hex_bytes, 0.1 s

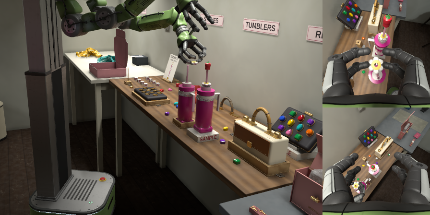R 175 101 1354, 63 71 -31, -44 0 -90, 82, tips 19 -49 147, 18 49 147, -18 49 147, -18 -49 147. L 168 269 1469, 40 71 -58, -83 0 -56, 23, tips 18 20 131, 18 -19 131, -18 -23 131, -18 23 132. Base. Camera 593, 1 32 95, 100 -3 0

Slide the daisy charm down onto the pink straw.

8008008008008008005928008008008008008008008008008008008007D08077D7800800800D1D80080080080080080080080D8008008007F3800800800
